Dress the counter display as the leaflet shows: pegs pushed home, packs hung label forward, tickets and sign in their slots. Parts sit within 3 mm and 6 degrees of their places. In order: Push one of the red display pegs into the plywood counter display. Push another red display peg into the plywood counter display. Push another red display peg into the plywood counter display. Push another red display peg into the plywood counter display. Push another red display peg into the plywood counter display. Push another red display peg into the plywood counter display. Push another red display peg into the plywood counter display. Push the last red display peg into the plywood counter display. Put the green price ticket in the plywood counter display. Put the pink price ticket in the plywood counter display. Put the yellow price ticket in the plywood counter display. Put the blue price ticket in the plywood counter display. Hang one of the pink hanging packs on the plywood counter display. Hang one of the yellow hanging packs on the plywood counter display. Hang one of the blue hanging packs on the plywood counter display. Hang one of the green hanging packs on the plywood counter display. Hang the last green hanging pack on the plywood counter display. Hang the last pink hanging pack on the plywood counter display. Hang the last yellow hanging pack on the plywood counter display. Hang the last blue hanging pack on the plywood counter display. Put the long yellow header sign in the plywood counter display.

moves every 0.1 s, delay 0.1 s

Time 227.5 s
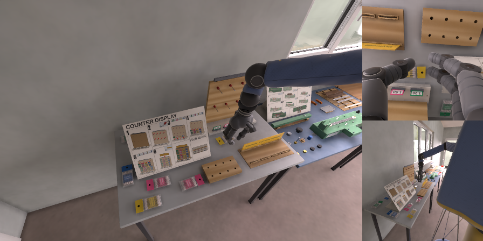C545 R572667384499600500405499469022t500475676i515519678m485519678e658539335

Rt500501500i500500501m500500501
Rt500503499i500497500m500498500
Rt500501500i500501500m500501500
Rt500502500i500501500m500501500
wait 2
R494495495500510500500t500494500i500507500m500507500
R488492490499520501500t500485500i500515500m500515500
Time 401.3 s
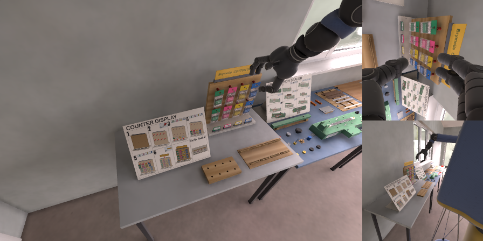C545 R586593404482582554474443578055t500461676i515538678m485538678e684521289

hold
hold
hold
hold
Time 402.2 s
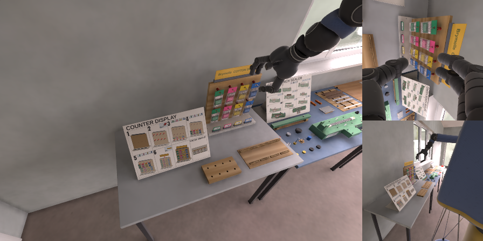C545 R586593404482582554474443578055t500461676i515538678m485538678e684521290

done
